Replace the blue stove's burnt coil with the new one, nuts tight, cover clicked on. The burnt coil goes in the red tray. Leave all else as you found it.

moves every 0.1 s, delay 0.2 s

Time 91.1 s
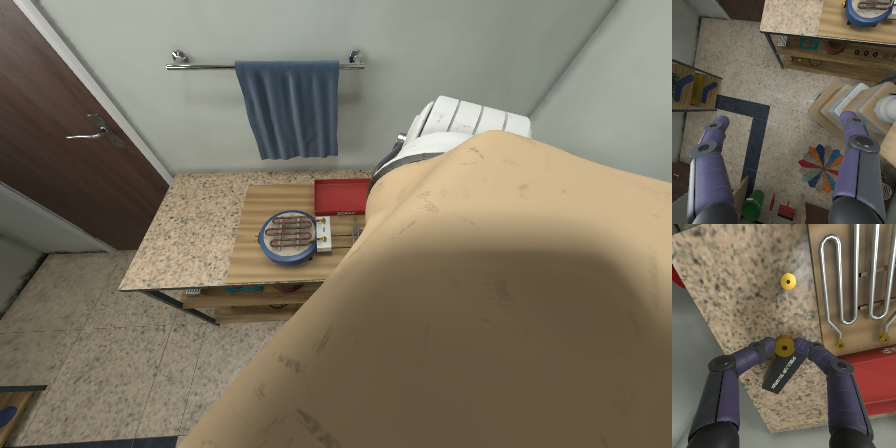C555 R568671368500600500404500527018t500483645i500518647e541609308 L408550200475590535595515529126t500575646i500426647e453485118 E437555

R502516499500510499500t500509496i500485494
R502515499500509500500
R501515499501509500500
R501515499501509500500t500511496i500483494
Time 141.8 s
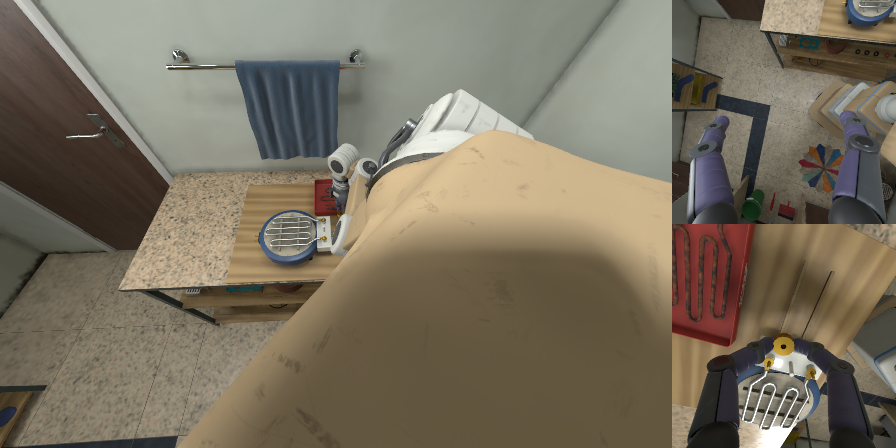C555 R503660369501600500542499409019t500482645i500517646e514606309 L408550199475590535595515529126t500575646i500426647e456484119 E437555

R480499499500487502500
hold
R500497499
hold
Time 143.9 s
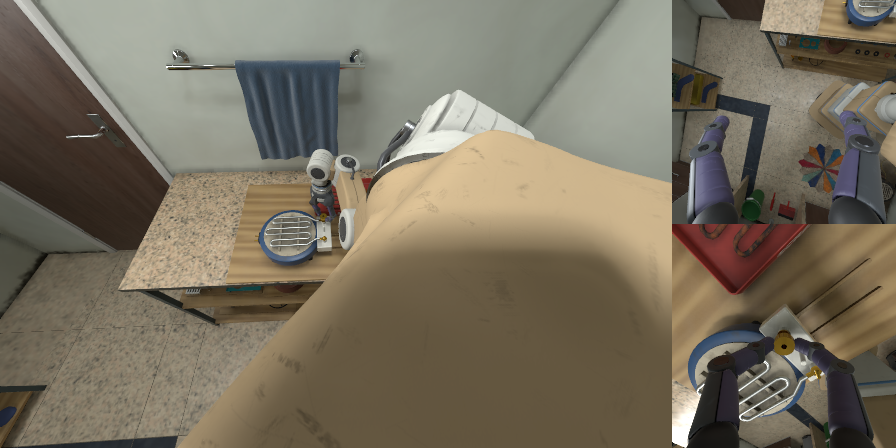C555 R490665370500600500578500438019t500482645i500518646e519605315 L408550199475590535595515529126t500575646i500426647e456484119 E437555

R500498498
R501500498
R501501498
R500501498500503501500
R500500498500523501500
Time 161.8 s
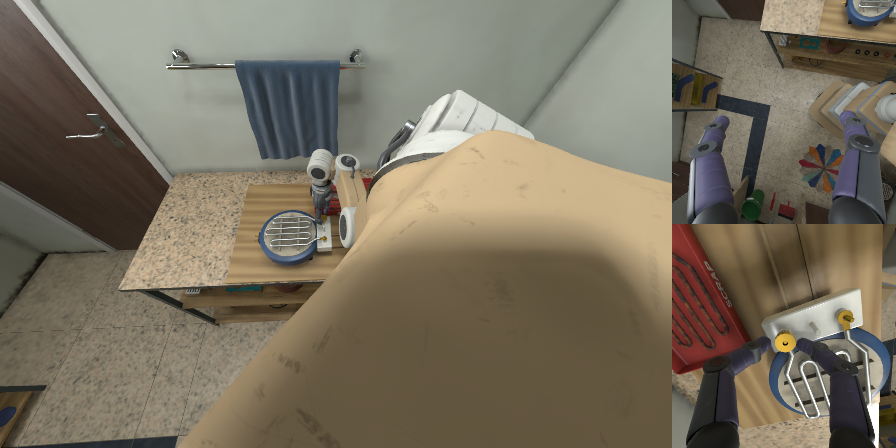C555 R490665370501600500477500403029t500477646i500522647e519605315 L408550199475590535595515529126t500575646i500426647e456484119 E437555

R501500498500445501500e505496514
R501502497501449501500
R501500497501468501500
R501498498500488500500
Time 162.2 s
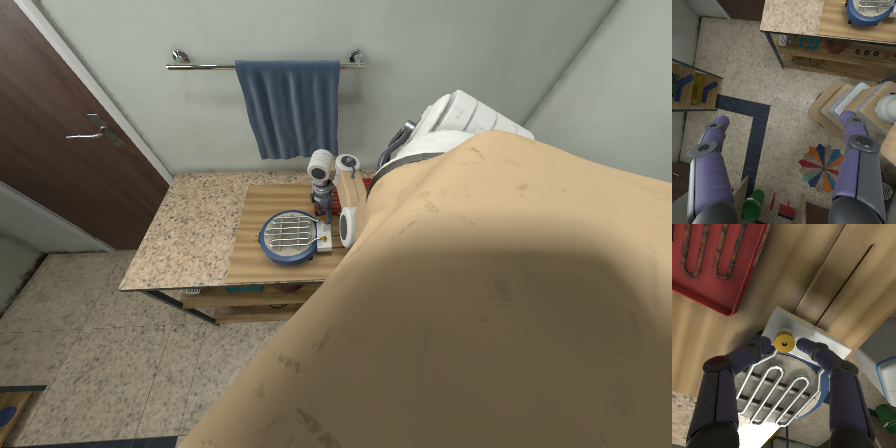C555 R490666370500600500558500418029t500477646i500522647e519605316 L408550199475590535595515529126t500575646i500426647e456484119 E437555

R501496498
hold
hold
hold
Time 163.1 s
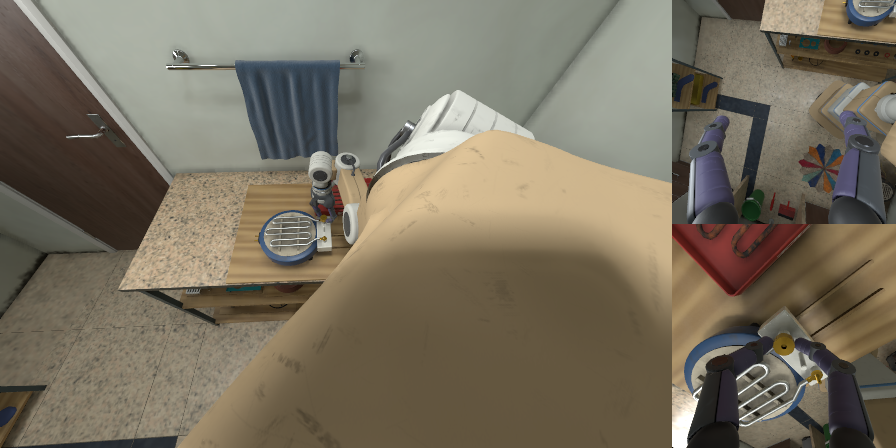C555 R490667370501600501578500438023t500480646i500519647e521604318 L408550199475590535595515529126t500575646i500426647e456484119 E437555

Rt500516493i500474488
Rt500526487i500461477
Rt500529485i500457473
Rt500530483i500457471
Rt500531482i500456470
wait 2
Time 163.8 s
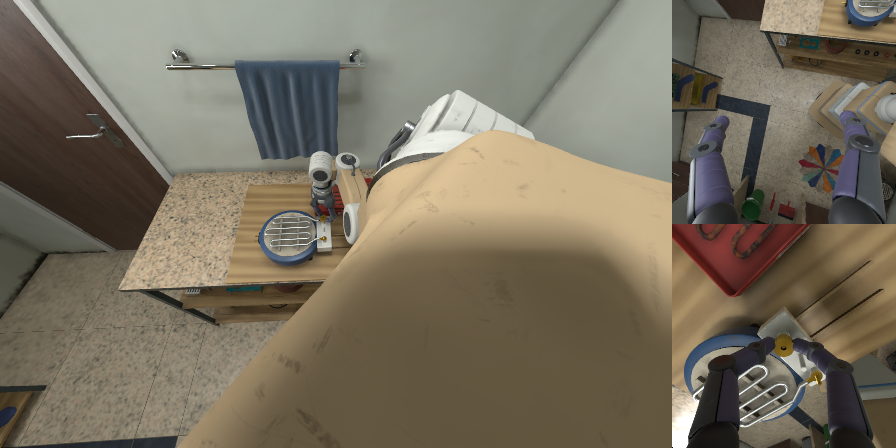C556 R490667370501600501578500438017t500483645i500516646e521604318 L408550199475590535595515529126t500575646i500426647e456484119 E437555

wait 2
R499495496500512501500
R499496497500533501500
R499497497500548501500
R499497497500553501500
R499497498500554501500
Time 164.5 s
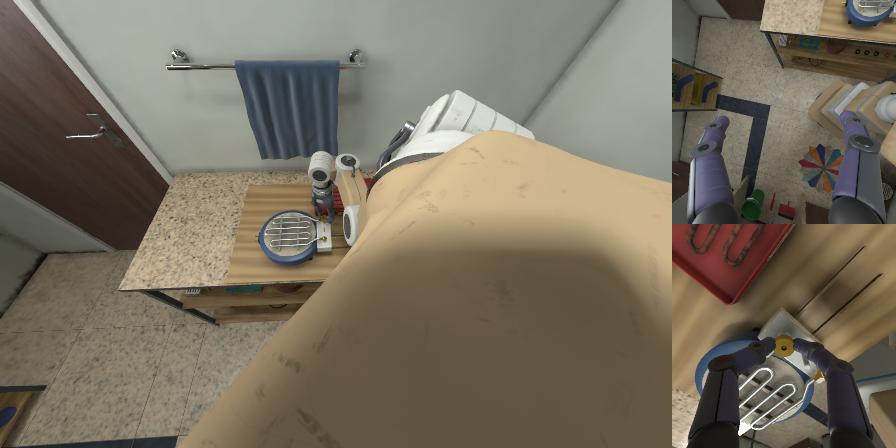C556 R490667370501600500562500422017t500483645i500517646e521605316 L408550199475590535595515529126t500575646i500426647e456484119 E437555

R498498499501552501500
R498498499501553501500
R499498500501555501500
R499498500501553501500
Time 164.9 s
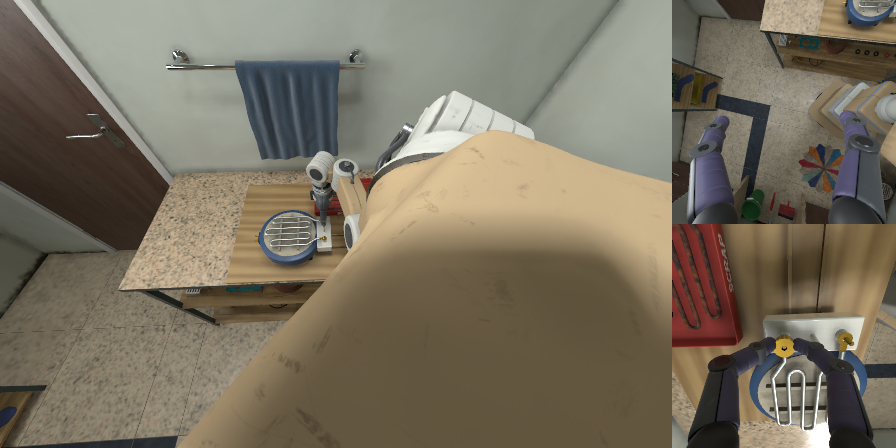C555 R490667370501600500489500401017t500484644i500517646e522607312 L408550199475590535595515529126t500575646i500426647e456484119 E437555

R499498501501553501500
R499498502501553500500
R500498502501554500500
R500499502501554501500
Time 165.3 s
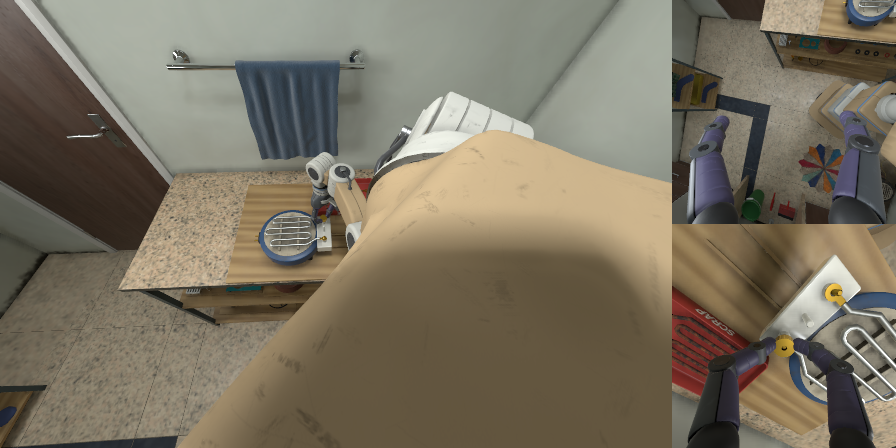C555 R490667370500600499421500439017t500484644i500517646e523608309 L408551200475590535595515529126t500575646i500426647e456484120 E437555

R501499502501553501500
R501498502501553500500
R502499502500554500500
R502499502500555500500
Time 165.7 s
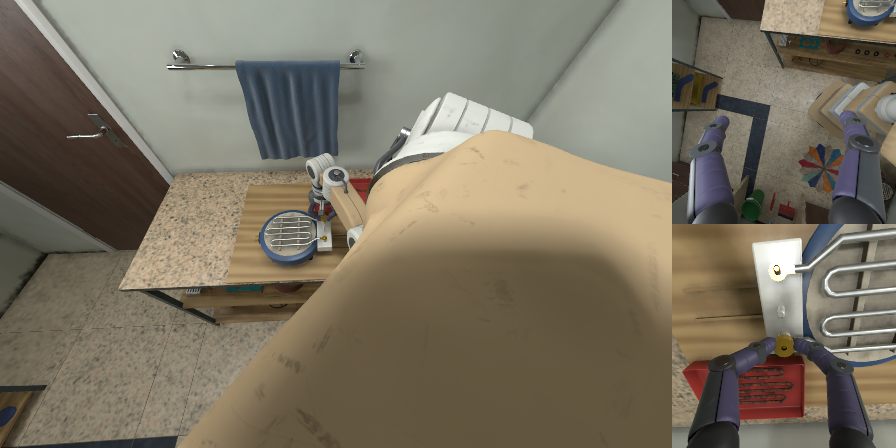C555 R490667370500600500401500515017t500483645i500517646e525608308 L408551200475590535595515529126t500575646i500426647e456484120 E437555

R503498502501554500500
R503499502501554500500
R504499501500554500500
R504498501500553500500
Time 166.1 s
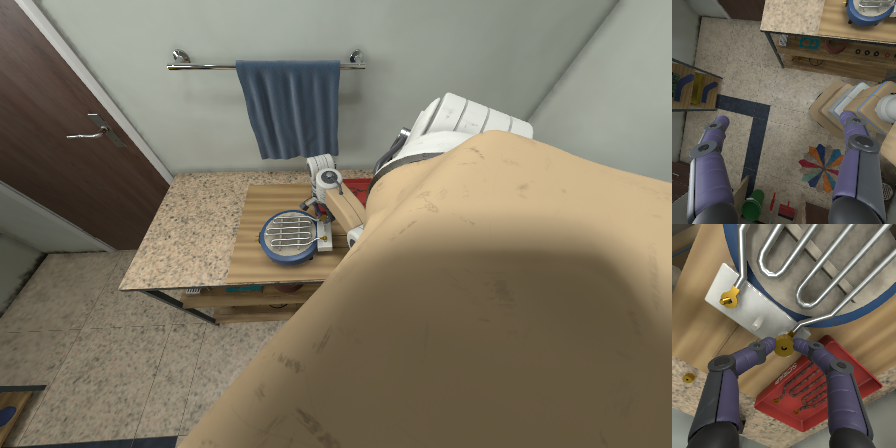C555 R490667370500600500442500581017t500483645i500517646e525608308 L408551199475590535595515529126t500575646i500426647e457484119 E437555

R504499501500554500500
R505499500500554500500
R505498499500554500500
R505498499500555499500e480491519
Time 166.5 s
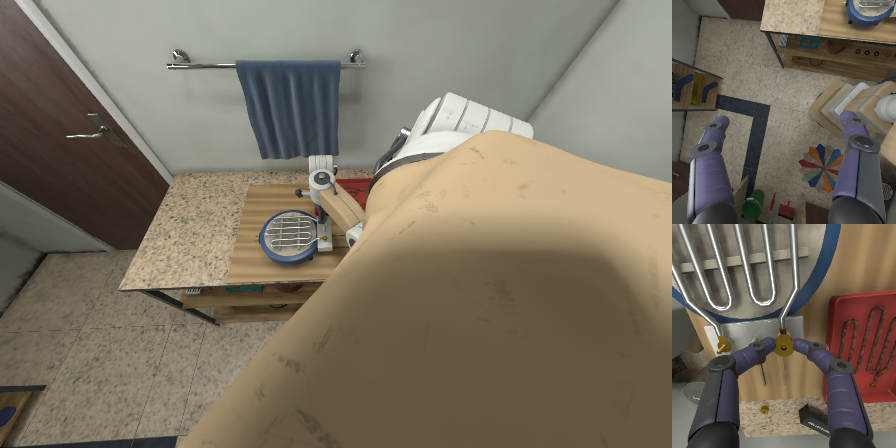C555 R490667370499600500518500598017t500483645i500517646e525608310 L409551199475590535595515529126t500575646i500426647e457484119 E437555

R505498499500555499500
R504498498500554499500
R504497498500555500500
R504497497500555500500e480491511
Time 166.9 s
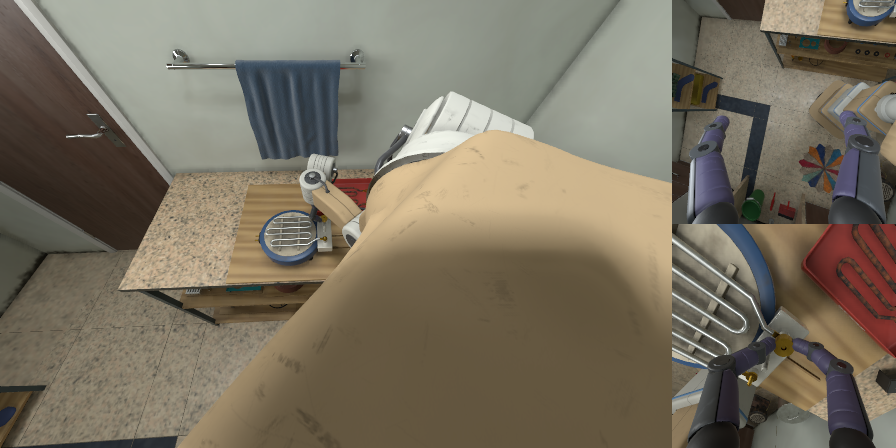C556 R490667370499600500583500555017t500483645i500516646e523606313 L409550199475590535595515529126t500575646i500426647e457484118 E437555

R504497497500554499500e484493508
R503497497500551500500e484494507
R502497497500546500500e484494506
R502497497500538500500
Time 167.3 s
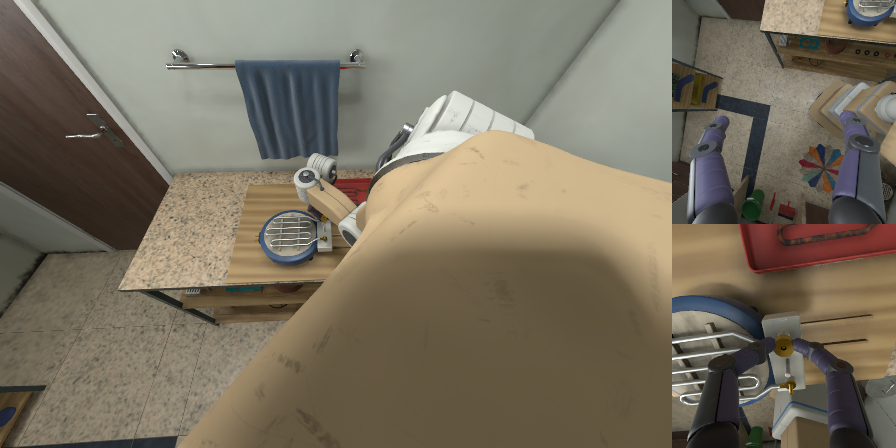C556 R490667370500600501598500479017t500483645i500516646e521605315 L409550199475590535595515529126t500575646i500426647e457484118 E437555

R502497497500529500500e483493505
R502497498500518500500
R502497498500509500500
hold
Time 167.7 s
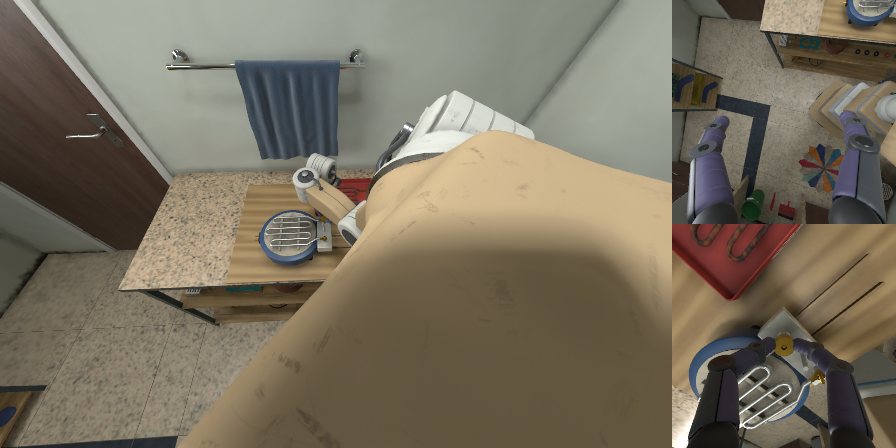C555 R490667370500600501571500430017t500483645i500517646e521605316 L408550199475590535595515529126t500575646i500426647e456484119 E437555

hold
hold
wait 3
R502496498
hold
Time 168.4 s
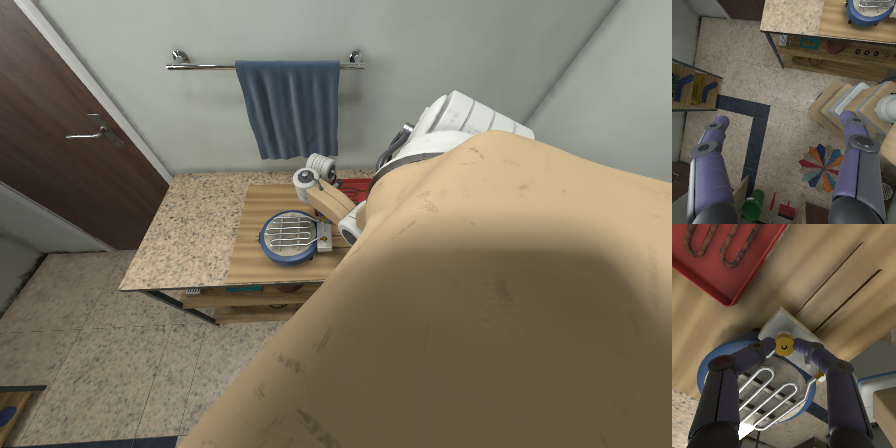C555 R490667370501600500566500425017t500483645i500517646e520605316 L408551199475590535595515529126t500575646i500426647e456484119 E437555

hold
hold
R502496498500511501500e485496504
R502496498500519501500e485495505
R502496498501514500500
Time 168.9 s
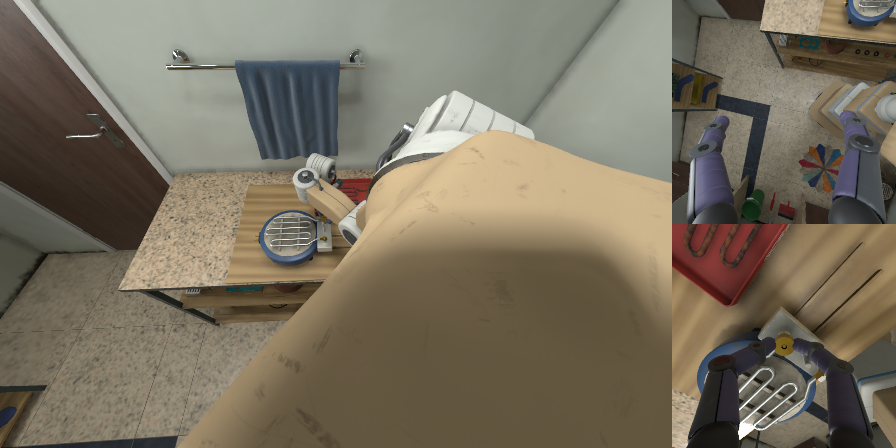C556 R490667370501600500566500425017t500483645i500517646e521605316 L408551199475590535595515529126t500575646i500426647e456484119 E437555

hold
R501497498500502500500
hold
hold
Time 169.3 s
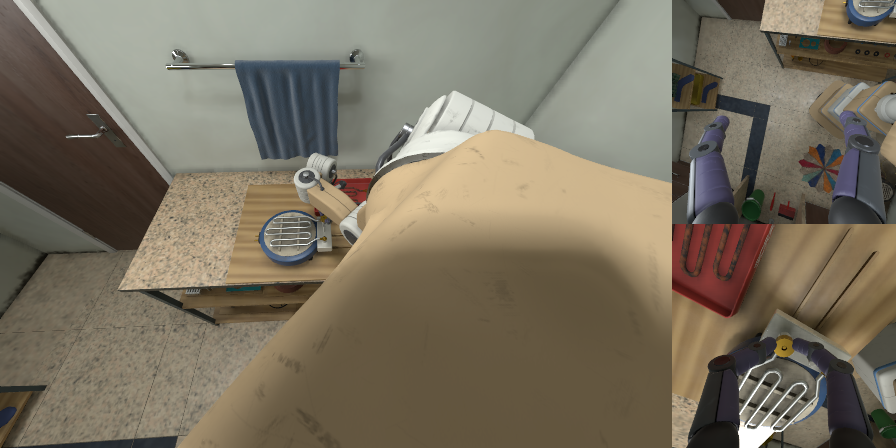C556 R490667370500600501552500415016t500484644i500516646e521605316 L408550199475590535595515529126t500575646i500426647e456484119 E437555

Rt500522489i500464479
Rt500508497i500486495
Rt500499500i500501500
R500497497t500497500i500503500
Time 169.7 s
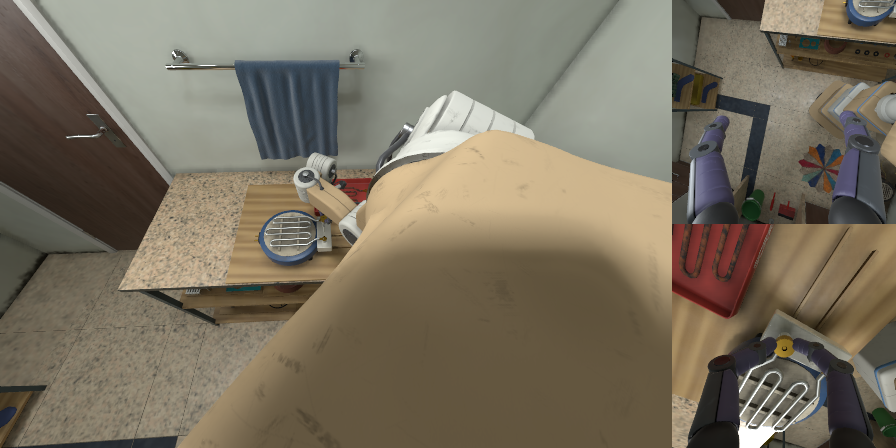C556 R490667370500600500551500414017t500484644i500517646e520605316 L408550199475590535595515529126t500575646i500426647e456484119 E437555

Rt500495500i500504500
Rt500491500i500507499
Rt500493501i500507499
Ri500504500
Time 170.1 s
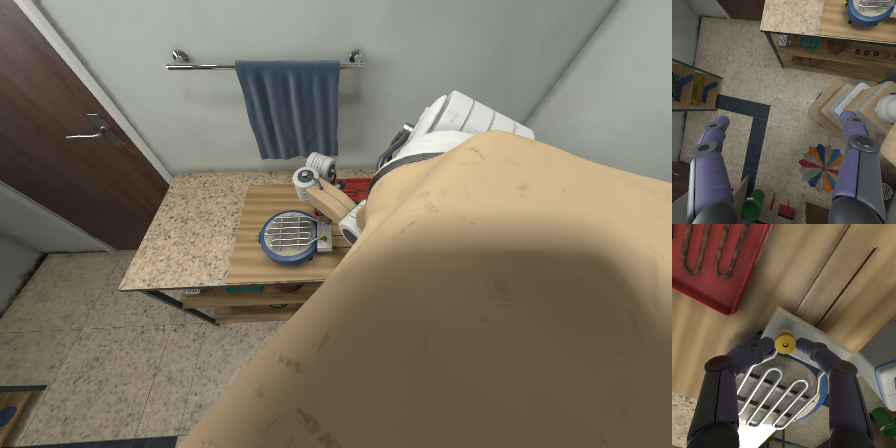C555 R490667370500600500552500414026t500479645i500522647e521605317 L408550199475590535595515529126t500575646i500426647e456484119 E437555

Rt500499501
hold
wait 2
R504497499
R509489498500498500500
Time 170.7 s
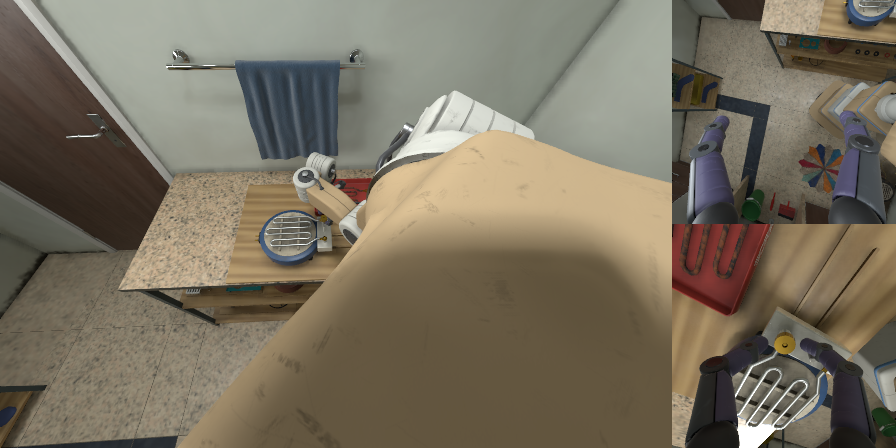C555 R490667370500600500552500414037t500473646i500527646e521605317 L408550199475590535595515529126t500575646i500426647e456484119 E437555

R517482495500494500500e517499509
R536485490500483500500e531504497
R553492486500472500500e533506485
R562497484500463501500
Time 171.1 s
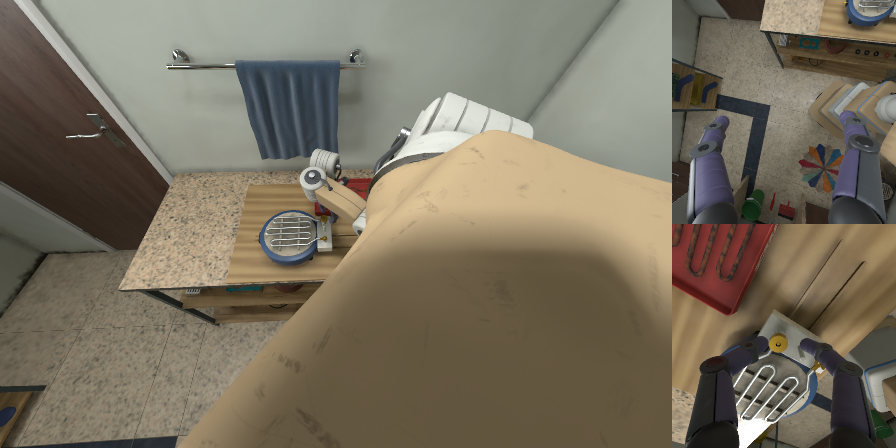C555 R495662369500600501558500419037t500473646i500527646e529605318 L408551199475590535595515529126t500575646i500426647e456484119 E437555

R562500483499458500500
R563502483499454499500
R562502483499452500500
R563502483499450500500
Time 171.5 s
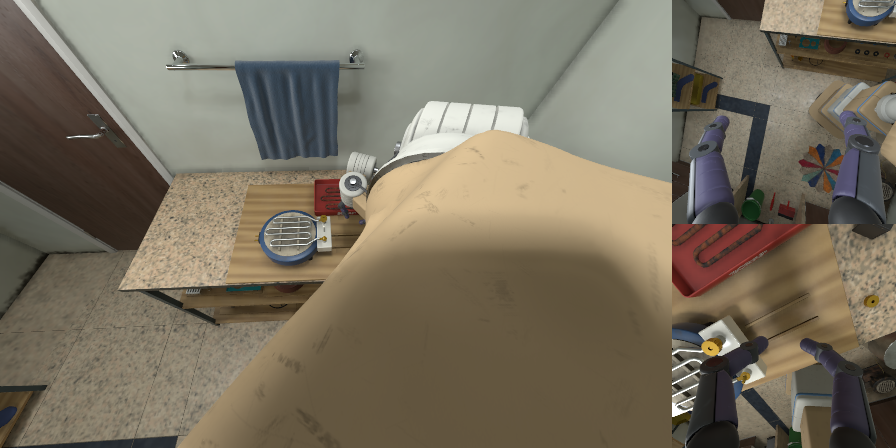C555 R520660363500600501593501463037t500473646i500527646e546608306 L408551199475590535595515529126t500575646i500426647e455484119 E437555

R561502484500451499500
R560505486500452499500
R557511488500455499500
R544525491500460499500
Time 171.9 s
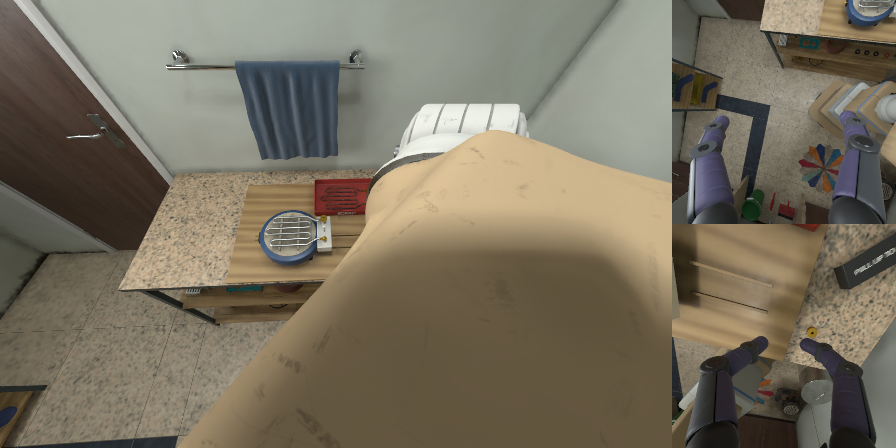C555 R547660356499600500593500536037t500473646i500527646e548610291 L408551200475590535595515529126t500575646i500426647e455484119 E437555

R528538495500466499500
R515545498500470499500
R506544501500476499500
R502537501501484499500
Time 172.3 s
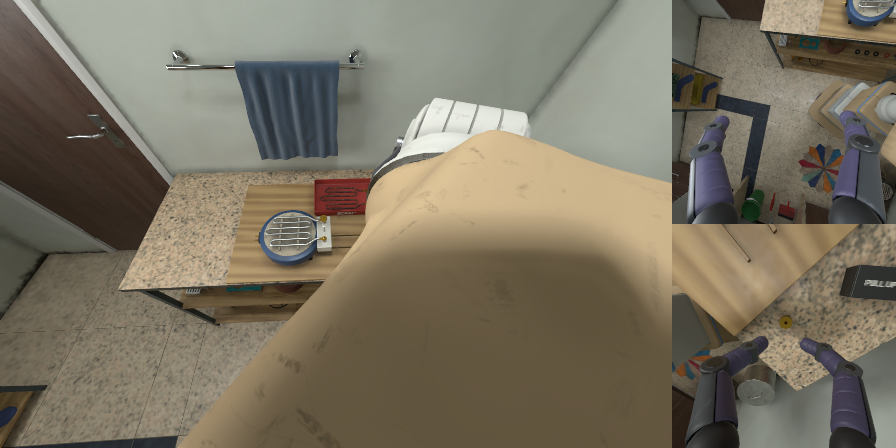C555 R562673352499600500559501581037t500473646i500527646e537611292 L408551200475590535595515529126t500575646i500426647e455484120 E437555

R502530501501491499500
R502516501
hold
hold
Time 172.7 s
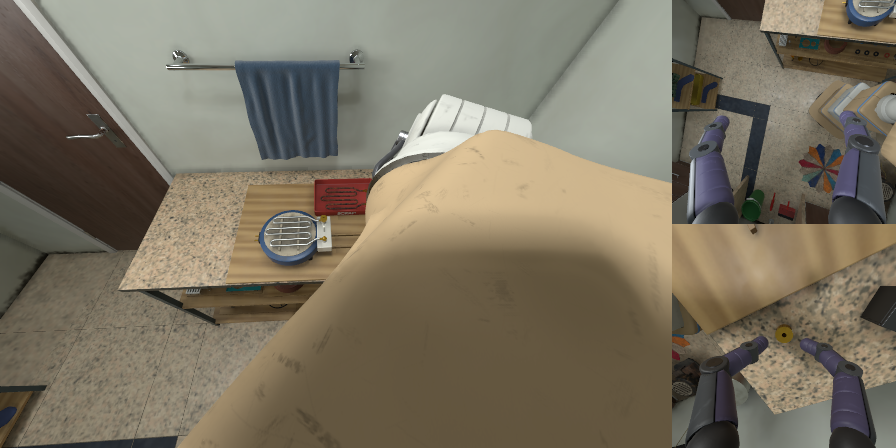C555 R563687352499600499541501591037t500473646i500527646e531611297 L408551200475590535595515529126t500575646i500426647e456484119 E437555

hold
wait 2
R501502500
R502503500
R503504500
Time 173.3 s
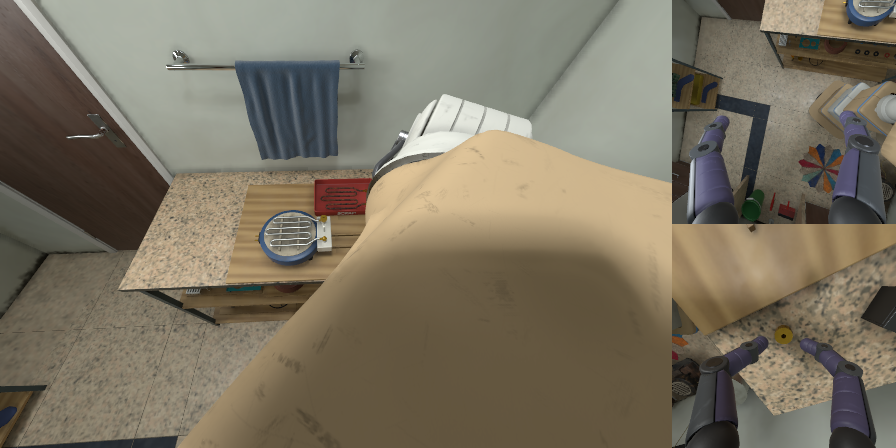C555 R563687352500600500541500591037t500473646i500527646e531611297 L408551200475590535595515529126t500575646i500426647e455484119 E437555

hold
hold
hold
R501508500t500502499i500497499
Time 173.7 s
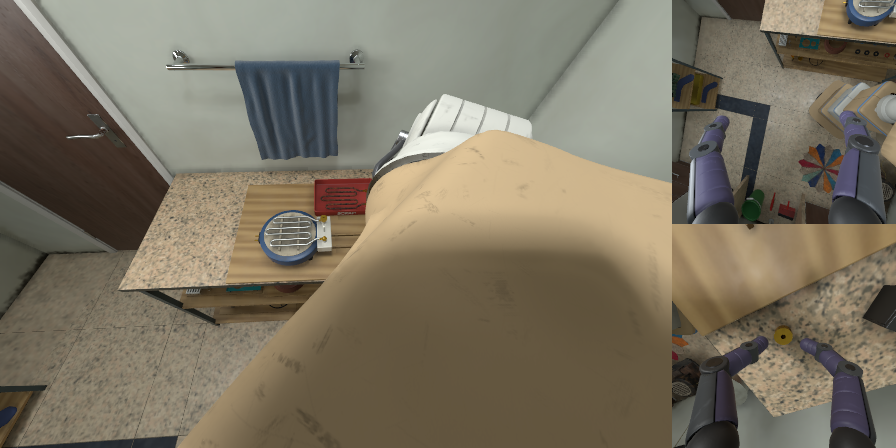C555 R563688352500600500541500591037t500473646i500527646e531611297 L408551200475590535595515529126t500575646i500426647e455484119 E437555

R501514499t500507498i500489497
R501515499500499499500t500503499i500495499
R502513499t500498501i500502501
R502508500
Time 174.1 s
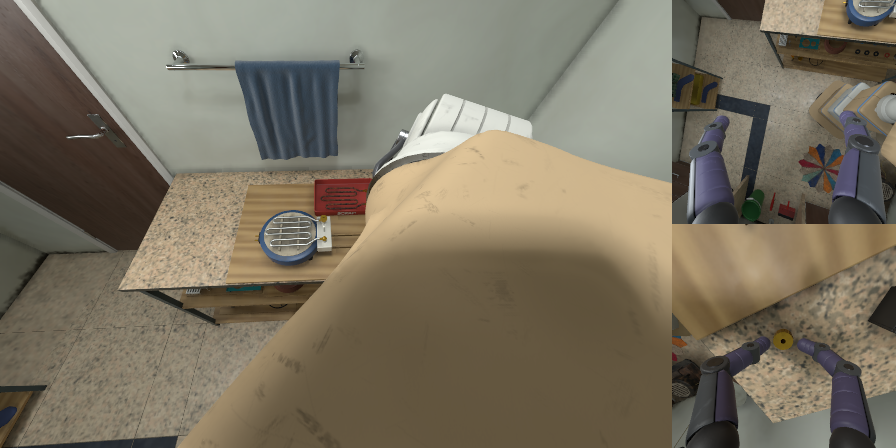C555 R563692352500600500541500591027t500478645i500521645e530610299 L408551200475590535595515529126t500575646i500426647e455484119 E437555

hold
hold
R501501499
hold
hold
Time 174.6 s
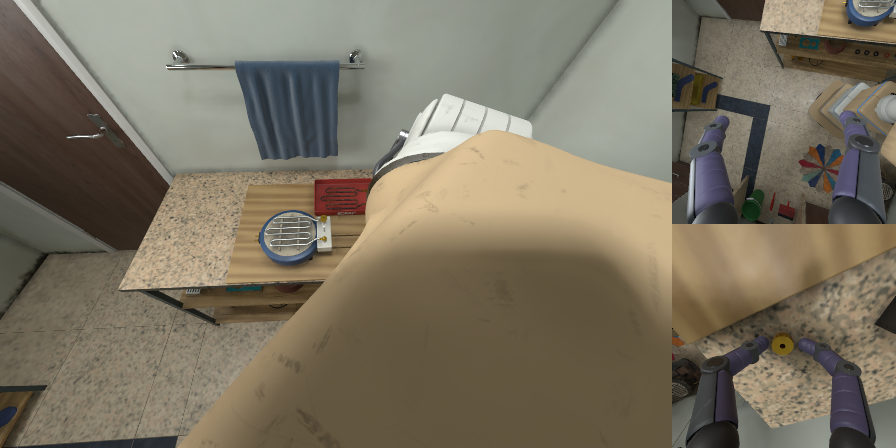C555 R563694352501600500540500591034t500474646i500525646e531610300 L408551200475590535595515529126t500575646i500426647e455484119 E437555

Rt500505500i500496500
hold
Rt500505500i500495500
Rt500504500i500496500
Rt500502500i500498500
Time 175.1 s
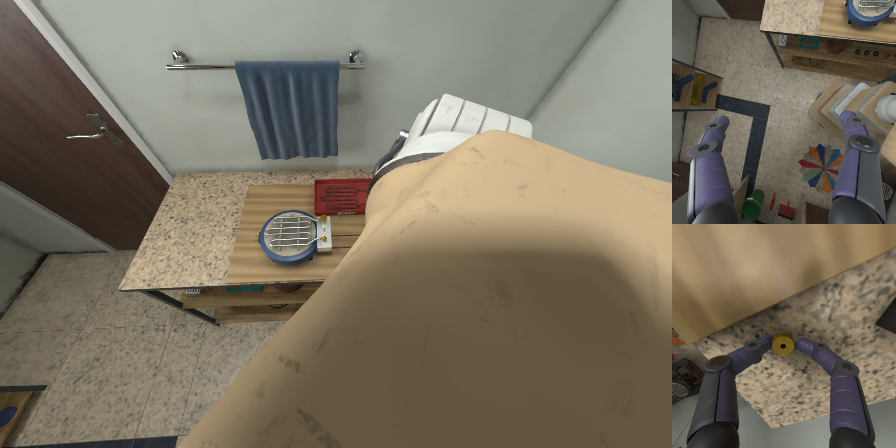C555 R563694352501600500540500591027t500478646i500522646e530610299 L408551200475590535595515529126t500575646i500426647e455484119 E437555

Rt500506498i500492497
Rt500510496i500485494
Rt500513495i500482493
hold
Ri500483494
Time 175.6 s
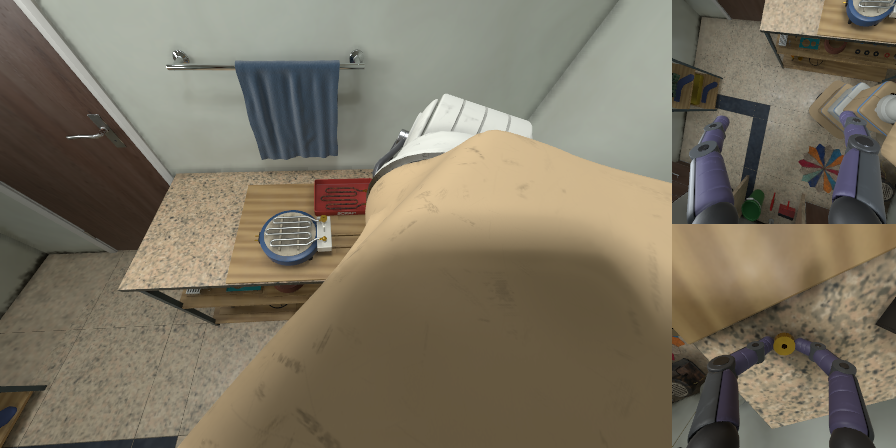C555 R563694352501600500540500591021t500481645i500519646e530610299 L408551200475590535595515529126t500575646i500426647e455484119 E437555

Rt500509496i500486495
Rt500505499i500491498
Rt500504499i500493499
Ri500493498
